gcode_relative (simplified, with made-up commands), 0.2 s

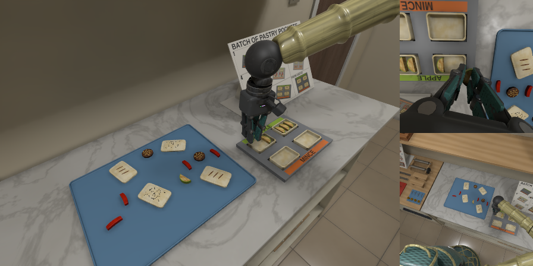R 653 -218 75, 1 1 -100, 24 97 1, 15. Base. Camera 333 173 499, 64 -41 -65, -57 -82 -6

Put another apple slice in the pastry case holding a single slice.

G91 G1 X-8.7 Y-29.2 Z-7.6 A0.0 B-0.4 C10.4 S14.1
M100 (base) 0.1 0.0 0.0
